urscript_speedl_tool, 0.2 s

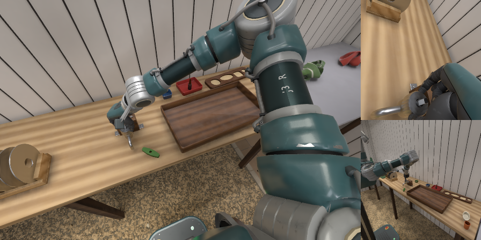R -217 476 331, 0 100 1, -96 0 26, 23, tips 14 21 124, 15 72 125, 7 45 63, -10 43 56, -22 42 51. Base. Head -21 52. Camera 583, 0 79 61, 100 0 0

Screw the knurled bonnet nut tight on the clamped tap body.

speedl(in_tool([-0.006, 0.004, 0.002, -0.02, 0.02, 1.39]), a=5)
rq_move(236)
set_thumb([0.000, 0.000, 0.000])
set_index([0.000, 0.000, 0.000])
set_middle([0.000, 0.000, 0.000])
set_ring([0.000, 0.000, 0.000])
set_little([0.000, 0.000, 0.000])
set_base([0.000, 0.000, 0.00])
set_head([0.00, 0.00])
